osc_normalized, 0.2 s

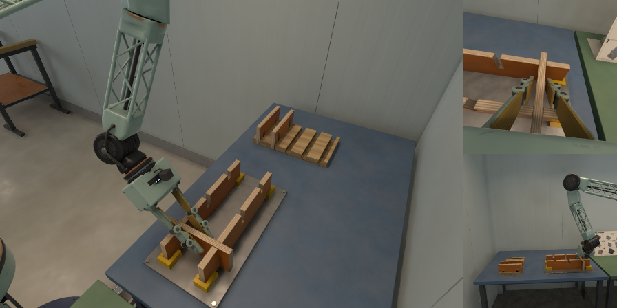R 424 -475 77, -1 -71 -70, -100 1 0, 35. Base. Camera 86 -778 743, 67 40 -63, 50 -86 -1

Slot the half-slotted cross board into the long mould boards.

[0.000, 0.000, 0.000, 0.000, 0.000, 0.000, 0.52, 0.000, 0.000, 0.000]
